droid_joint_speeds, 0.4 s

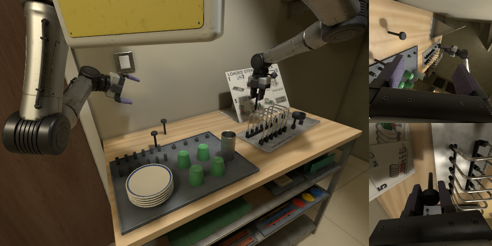R joints 63 45 -94 83 73 -65 -99, 531 -300 168, -1 1 -100, -62 -78 0, 30. L joints -33 0 25 136 69 -72 21, 277 248 266, 65 -61 -45, 24 -39 89, 94. Torso joints 579. Base. Camera -401 -181 474, 86 25 -45, 25 -97 -6

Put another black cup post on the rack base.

[-0.01, 0.05, 0.03, -0.61, 0.30, 0.12, -0.79, 0.73, 0.00, 0.00, 0.01, 0.00, 0.00, 0.00, 0.01, 0.00, -0.001, 0.000, 0.000, 0.000]
